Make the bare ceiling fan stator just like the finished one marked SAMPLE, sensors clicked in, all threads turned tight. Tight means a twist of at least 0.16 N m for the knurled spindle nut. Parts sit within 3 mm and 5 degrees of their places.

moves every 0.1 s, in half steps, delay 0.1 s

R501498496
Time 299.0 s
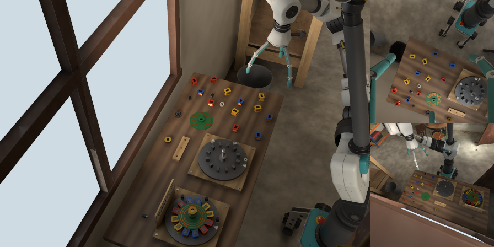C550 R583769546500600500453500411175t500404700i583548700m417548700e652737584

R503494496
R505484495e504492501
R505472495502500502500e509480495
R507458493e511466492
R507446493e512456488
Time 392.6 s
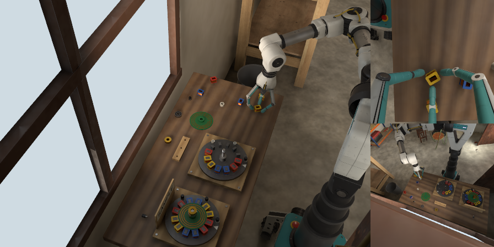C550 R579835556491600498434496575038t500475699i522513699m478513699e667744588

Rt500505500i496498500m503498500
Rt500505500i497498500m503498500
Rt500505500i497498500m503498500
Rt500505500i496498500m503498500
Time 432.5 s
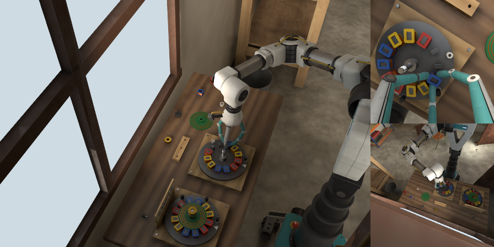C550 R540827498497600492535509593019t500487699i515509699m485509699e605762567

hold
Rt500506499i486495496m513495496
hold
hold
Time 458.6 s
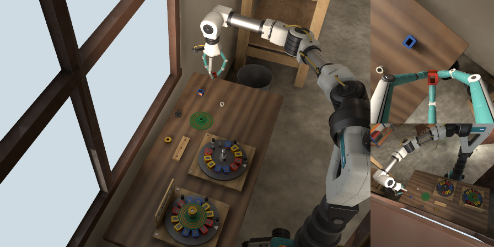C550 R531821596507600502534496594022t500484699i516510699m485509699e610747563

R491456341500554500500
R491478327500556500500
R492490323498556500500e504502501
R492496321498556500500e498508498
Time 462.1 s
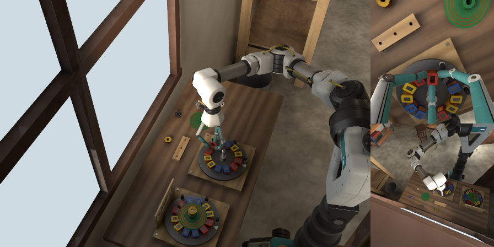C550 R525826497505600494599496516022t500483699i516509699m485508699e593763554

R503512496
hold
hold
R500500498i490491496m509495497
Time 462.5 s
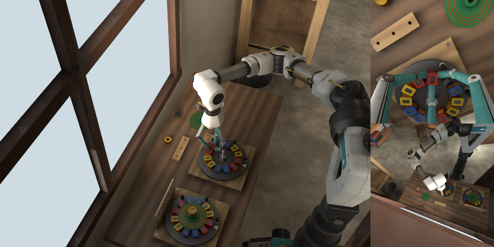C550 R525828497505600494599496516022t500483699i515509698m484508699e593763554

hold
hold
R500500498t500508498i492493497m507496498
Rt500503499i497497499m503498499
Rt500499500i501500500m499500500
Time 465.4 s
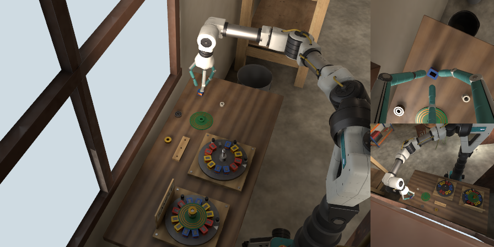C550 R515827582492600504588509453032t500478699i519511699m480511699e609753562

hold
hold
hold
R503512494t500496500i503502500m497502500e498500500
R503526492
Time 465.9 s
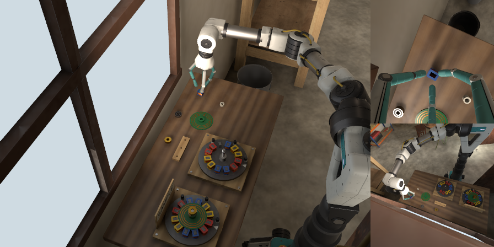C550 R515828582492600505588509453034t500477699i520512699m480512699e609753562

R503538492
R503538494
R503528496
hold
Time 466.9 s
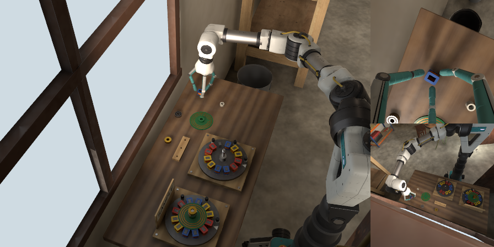C550 R516834581492600504588509453039t500474699i522513699m478513699e609754562

Rt500505500i496497500m504498500
Rt500505500i496498500m504498500
Rt500505500i496498500m504498500
Rt500505500i496498500m504498500
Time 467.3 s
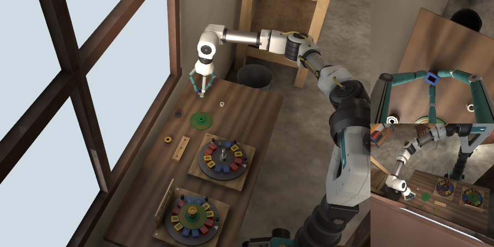C550 R515835581492600504588509453028t500480699i518510699m482511699e609754562

Rt500501500i499500500m500499500
Rt500504499i494497498m505496498
Rt500508497i488493496m511493496
R502494498t500509496i487492495m513493495
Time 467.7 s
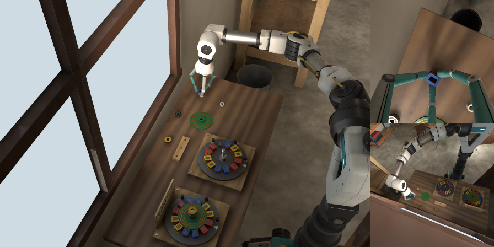C550 R515835581492600505588509453023t500483700i515509700m484509699e609754562

R502476498500496500500m512494496
R503454496500490500500t500507498
R504428488500470498500m512495496
R506412473501446496500
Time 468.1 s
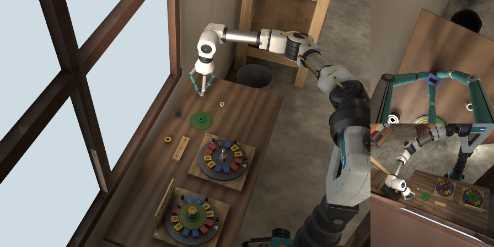C550 R515833581492600504588509454021t500484698i515508699m484509699e609753562

R512408435501420494500
R519416398499400494500
R528438365499388494500
R533462345499380494500
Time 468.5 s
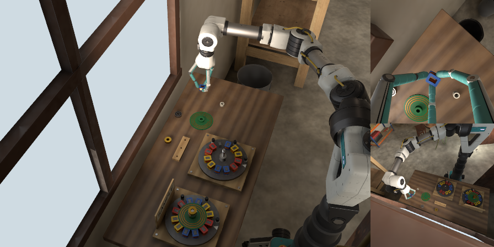C550 R517819572494600502600506494021t500484699i515508699m485509699e612749563

R535482333499378494500
R535492329497376495500
R535496327496376497500
R535496329494376497500
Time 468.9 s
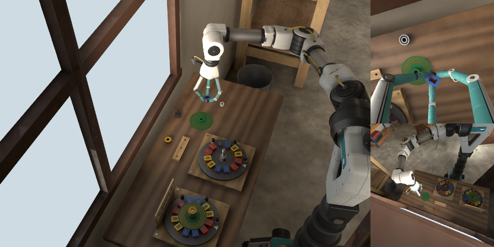C550 R522816547496600498583504555021t500484699i515508699m485509699e613749563

R535498329494378499500
R535498333494380499500
R531500345494388501500
R529504361494400501500
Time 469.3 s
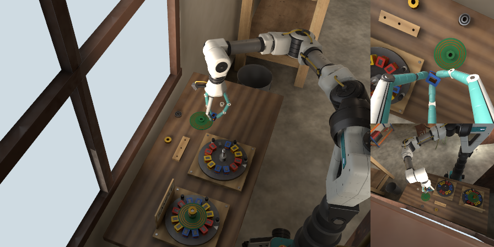C550 R528816521499600495534505594021t500484699i515508699m485509699e608752562

R525510382494418501500i488495495m512495496
R520516404494438501500
R516524434496462501500
R510528457e494508497
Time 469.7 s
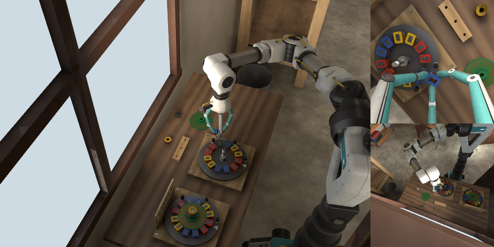C550 R532818504501600492491508599021t500484699i515509699m485509699e602756560

R507522479
hold
R501504496
hold
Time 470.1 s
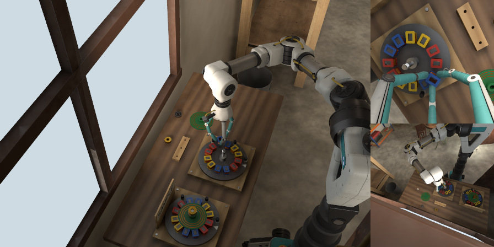C550 R533821500501600491486509599021t500484699i515509699m485509699e602756559

hold
hold
Rm513496496
hold
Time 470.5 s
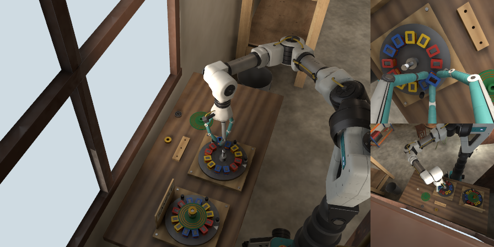C550 R532822500501600491486509599021t500484699i515509699m485509699e602756559

R503498496500496500500
R505498495500492500500
R505502495500490500500
R505506495
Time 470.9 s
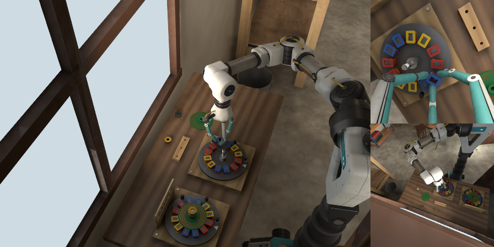C550 R533822500502600491484509598021t500485698i515509699m485510699e602756559

R503510496
R502512498
R500514498i486494496m513494496
R500514498
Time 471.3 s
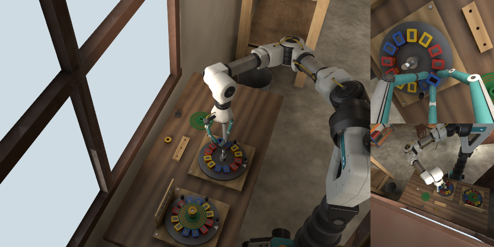C550 R533824500502600491482509598021t500485698i515509699m485510699e602757559

R501514496
R503514496
R503514496
R502512498
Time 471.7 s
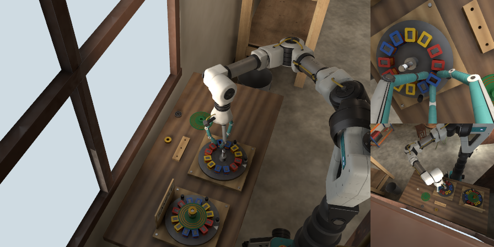C550 R533826500502600491482509598021t500485698i515509699m485510699e602758559

hold
hold
hold
hold
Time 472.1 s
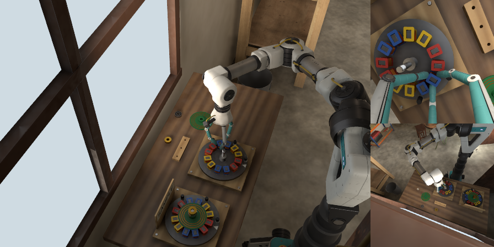C550 R533828500502600491482509598021t500485698i515509699m485510699e603758559

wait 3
R500500498
hold
hold
Rt500505499i487495496
hold
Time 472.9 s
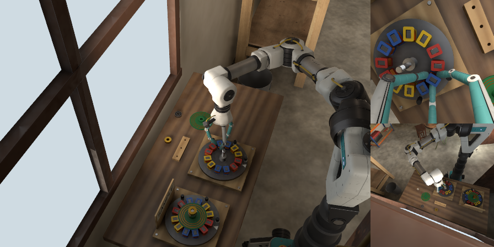C550 R533828500502600491482509598021t500485699i515509699m485509699e603758559

hold
Rt500503499i493497498m507498498
Rt500501500i500500501m500501500
R503500496t500499500i501500500m499501500
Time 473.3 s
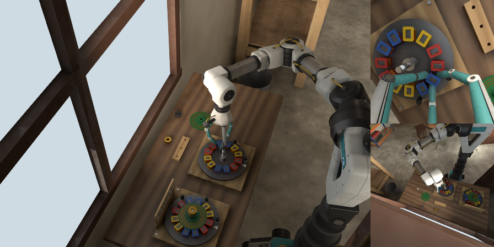C550 R533828500502600491482509598021t500484699i515509699m485509699e603758559

Rt500498500i502501500m499501500
Rt500498500m499501500
R500494498t500497500i503501500m498501500
R498472502i503501500m498501500
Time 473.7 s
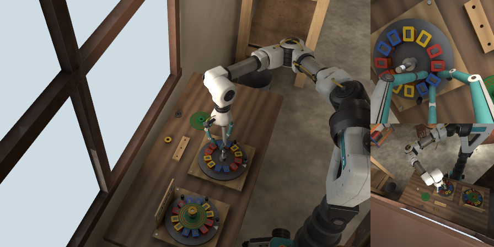C550 R533828500502600491482509598026t500482699i516510699m483510699e603758559

R494448513502502500500i504501500m498501500
R476434551504506501500
R460434593506510501500t500499500i501500500
R442452631508514501500t500498500
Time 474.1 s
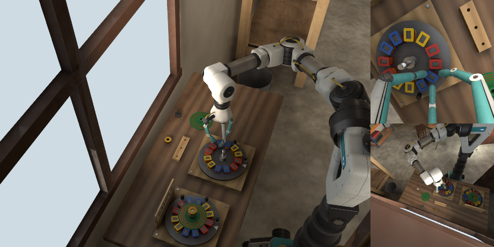C550 R531821503501600492483508598031t500480699i520511699m481512699e603755560

R433472650510514501500
R433494654510514501500
R436512644510514501500
R448532618508512501500
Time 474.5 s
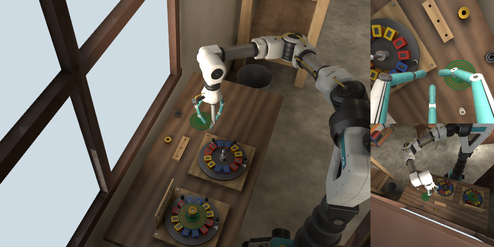C550 R521818526501600496490504599032t500478699i520511699m481512699e603753560

R461550587508510501500
R478558553
R490554527
R497536510
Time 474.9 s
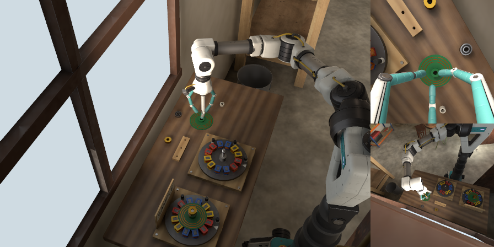C550 R514825540501600499495501600032t500478699i520511699m481512699e601754560

R500520502
hold
hold
R503498496
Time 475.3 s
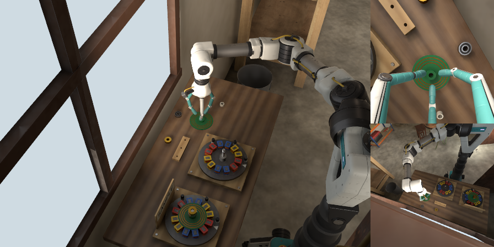C550 R514829541500600500495500600032t500478699i520511699m481512699e601755559

hold
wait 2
R507500497500502500500t500497500i502501500m497501500
R510504497
R510512497m498501500
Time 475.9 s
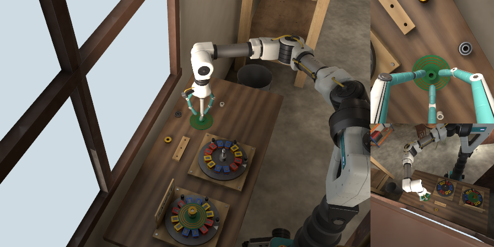C550 R514829541500600500496500600035t500476699i521512699m479512699e602755560

R508520497
R504528499
R502532498
R502524498
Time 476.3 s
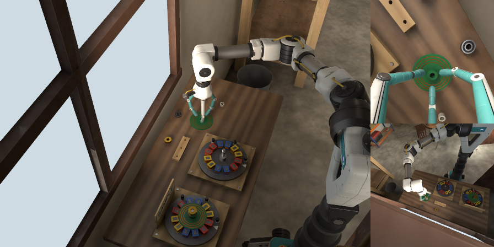C550 R515832541500600500496500600037t500475699i522512699m478513699e602756559

R501514496
R501504496
hold
hold
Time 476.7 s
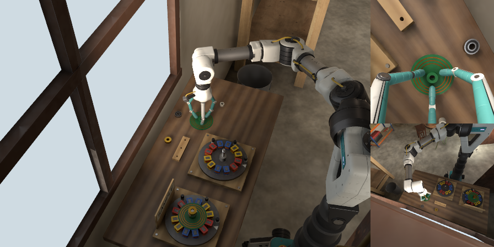C550 R515835541500600500496500600037t500475699i522512699m478513699e602757559

hold
R500498498502500502500t500502500i498499500m502499500
Rt500504500i496498500m504498500
hold
R502498498t500504500i496498500m504498500
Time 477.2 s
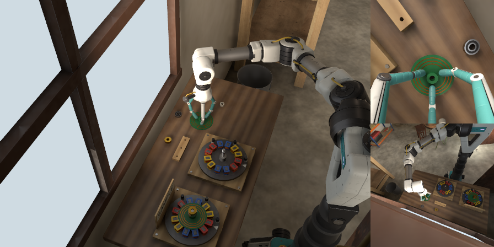C550 R515836540499600500496500600032t500478699i519511699m481511699e603757559

Rt500504500i496498500m504498500
Rt500504500i496498500m504498500
Rt500504500i496498500m504498500
Rt500499500i500499500m500499500
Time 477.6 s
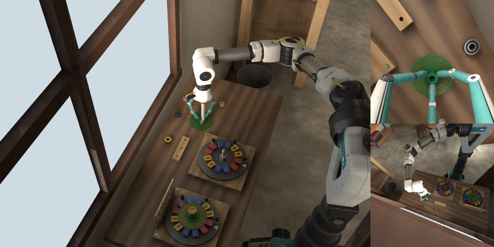C550 R515836541499600500496500600023t500482699i515509700m484509700e603757559

Rt500504499i495497498m505496498
Rt500508497i489494496m511494496
Rt500510497i488494496m512494496
R502492498
R502472498i489493496
R503442496
R503400490
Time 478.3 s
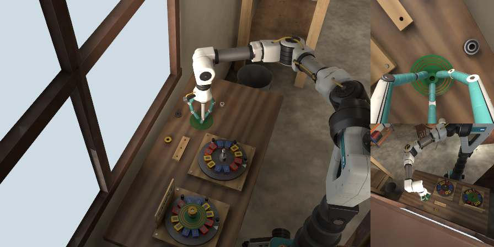C550 R515834541499600500496500600020t500484699i514508699m486509699e603756560

R507370479
R518360448
R531370414
R543404375
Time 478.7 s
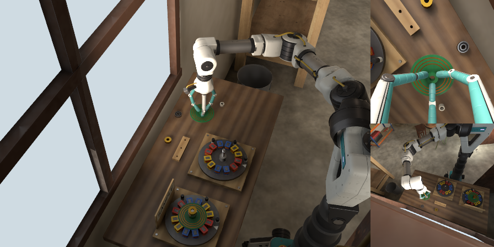C550 R516816537499600500496500600020t500484699i514508699m486509699e603751561

R552438352
R556468336
R559486331
R558496337
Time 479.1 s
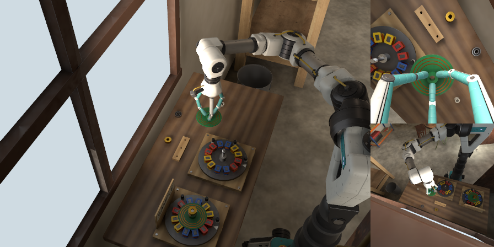C550 R524807515499600501496499600020t500484699i514508699m486509699e598751559

R555502348e451520477
R547508370
R538514390
R530522421
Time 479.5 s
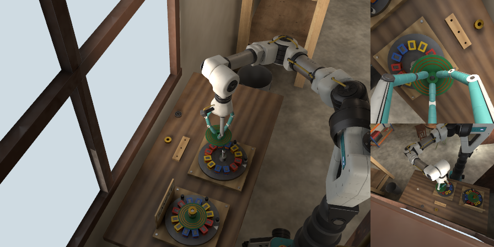C550 R532807493499600501496499600020t500484699i514508699m486509699e590755555

R520528448
R512524471
R506514487
hold
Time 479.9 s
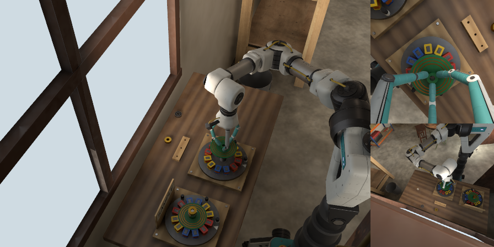C550 R535811485499600501496499600020t500484699i514508699m486509699e588757553

hold
hold
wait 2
R502500498
R503502496
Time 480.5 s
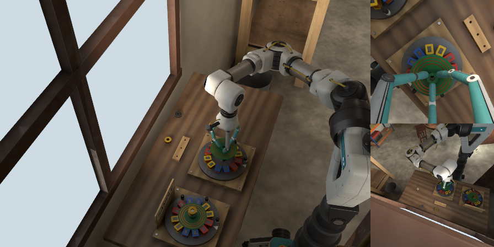C550 R535812485499600500496500600020t500484699i514508699m486509699e588758553

R503508496
R503510496
R502512498
R502514498
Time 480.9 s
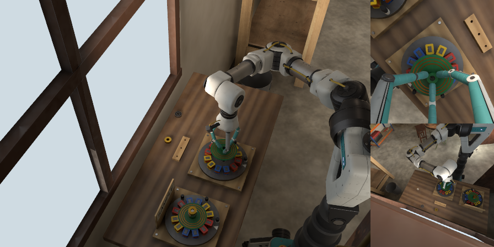C550 R535813485499600500496500600020t500484699i514508699m486509699e588758553

R502514498
R500514498
R500514498
R500514498
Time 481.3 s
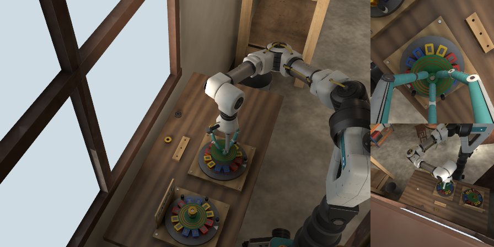C550 R535816485499600500496500600020t500484699i514508699m486509699e589759553

R503514496
R503514496
R503514496
R502514498
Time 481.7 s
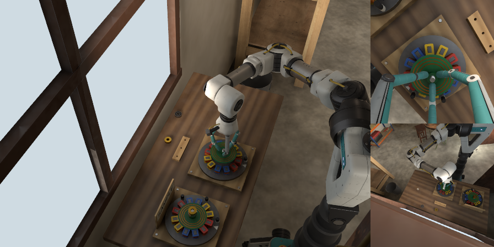C550 R535819485499600500496500600020t500484699i514508699m486509699e589760553

R502514498
R502514498
R500512498
R500512498
